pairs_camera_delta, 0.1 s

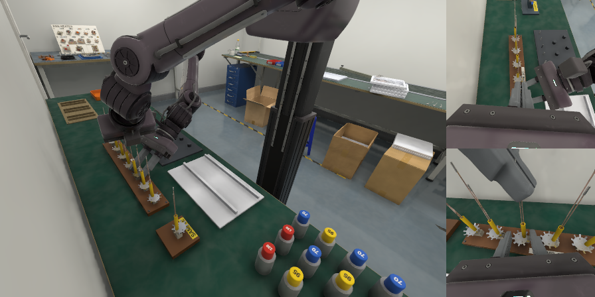R -250 64 598, -52 81 -27, -80 -36 47, 36. L -254 -20 542, -38 36 85, 84 -25 48, 1. Base. Camera 430, 6 -84 -54

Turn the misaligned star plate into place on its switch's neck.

R: position x=-1 y=-3 z=-3 rotation rx=+0.0 ry=+0.0 rz=+0.1 grip=-10 | L: position x=+1 y=+5 z=+2 rotation rx=-0.1 ry=+0.2 rz=-0.3 grip=-1 | base forward=+0 left=+0 turn_left=+0.0
